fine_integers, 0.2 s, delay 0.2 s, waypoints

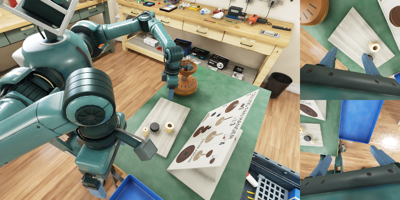R 413 -395 352, 0 0 -100, 0 -100 0, 110. L 503 87 163, 2 3 -100, 22 -97 -2, 70. Base. Camera 520 -535 717, -13 69 -71, 98 20 2
41297,-39470,35192,31416,1,-5,11000,50281,8668,16275,-30962,-3481,-307,7030,0,0,0

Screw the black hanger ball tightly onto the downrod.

41299,-39461,35150,31419,4,-4,11000,48652,4040,14275,-30851,-5395,-275,7030,0,3,-2
